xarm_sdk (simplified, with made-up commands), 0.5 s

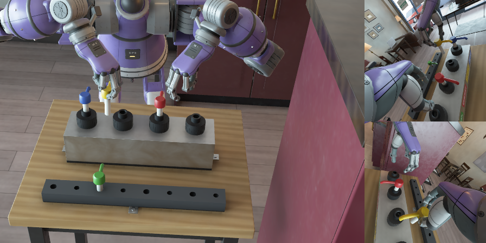R 526 -73 1065, 1 0 -100, 74 68 1, 22, tips 15 27 124, 24 65 126, 6 65 125, -11 42 57. L 515 124 1053, 0 0 -100, -65 76 0, 46, tips 15 -16 124, 24 -77 125, 6 -78 126, -10 -40 66. Base. Camera 1550 -22 1789, -77 11 -63, 10 99 5
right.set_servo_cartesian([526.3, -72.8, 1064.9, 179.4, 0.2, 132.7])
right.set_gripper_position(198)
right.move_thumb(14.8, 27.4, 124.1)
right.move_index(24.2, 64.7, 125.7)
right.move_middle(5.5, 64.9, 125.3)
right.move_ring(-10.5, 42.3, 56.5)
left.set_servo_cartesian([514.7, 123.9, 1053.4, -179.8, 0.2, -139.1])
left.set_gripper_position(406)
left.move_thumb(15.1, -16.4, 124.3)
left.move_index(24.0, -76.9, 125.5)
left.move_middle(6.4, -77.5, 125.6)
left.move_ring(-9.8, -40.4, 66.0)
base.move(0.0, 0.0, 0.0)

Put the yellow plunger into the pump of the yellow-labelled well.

right.set_servo_cartesian([493.8, -35.7, 1058.3, 179.5, -0.1, 132.8])
right.set_gripper_position(65)
right.move_thumb(16.6, 42.9, 119.4)
right.move_index(22.7, 55.6, 123.3)
right.move_middle(5.4, 57.8, 122.8)
right.move_ring(-10.6, 42.3, 56.4)
left.set_servo_cartesian([514.5, 124.1, 1053.2, -179.8, 0.2, -139.1])
left.set_gripper_position(404)
left.move_thumb(15.2, -17.1, 124.3)
left.move_index(23.9, -76.5, 125.5)
left.move_middle(6.3, -77.1, 125.6)
left.move_ring(-9.8, -40.5, 65.8)
base.move(-0.1, 0.0, 0.0)
